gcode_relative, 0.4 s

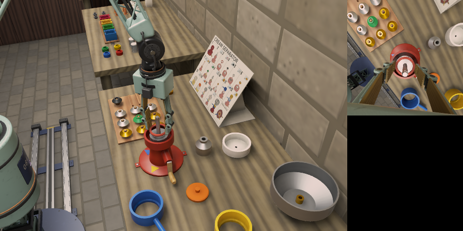R 661 -57 181, 0 0 -100, 76 -65 0, 71. Camera 487 -977 974, 20 76 -62, 96 -28 -4

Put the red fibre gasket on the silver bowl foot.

G91 G1 X0.0 Y0.0 Z-5.1 A0.0 B0.0 C0.0 S68.0
